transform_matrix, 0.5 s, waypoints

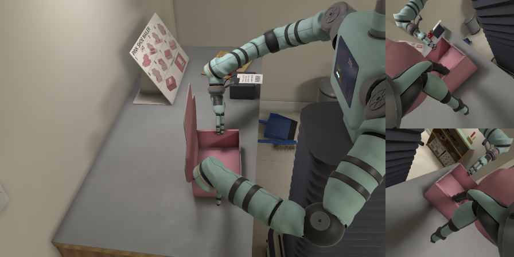R 437 -149 85, 0 -5 -100, 1 100 -5, 81, tips 13 -10 103, 17 93 103, 4 93 105. L 441 183 92, 0 1 -100, 1 100 1, 81, tips 12 11 103, 18 -88 104, 3 -93 104. Base. Camera 402 884 937, 11 -76 -64, -99 -7 -8
right matrix: -1.000 0.007 -0.001 0.437 0.007 0.999 -0.045 -0.149 0.000 -0.045 -0.999 0.085; gripper: 0.081; thumb: 0.013 -0.010 0.103; index: 0.017 0.093 0.103; middle: 0.004 0.093 0.105
left matrix: -1.000 0.005 0.001 0.441 0.005 1.000 0.006 0.183 -0.001 0.006 -1.000 0.092; gripper: 0.081; thumb: 0.012 0.011 0.103; index: 0.018 -0.088 0.104; middle: 0.003 -0.093 0.104
base: 0.000 0.000 0.000

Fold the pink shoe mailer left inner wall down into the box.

right matrix: -1.000 0.005 -0.001 0.438 0.005 0.998 -0.055 -0.152 0.000 -0.055 -0.998 0.082; gripper: 0.073; index: 0.019 0.076 0.108; middle: 0.003 0.082 0.106
left matrix: -1.000 0.003 -0.001 0.441 0.003 0.999 0.051 0.186 0.001 0.051 -0.999 0.081; gripper: 0.072; index: 0.017 -0.074 0.107; middle: 0.004 -0.076 0.107
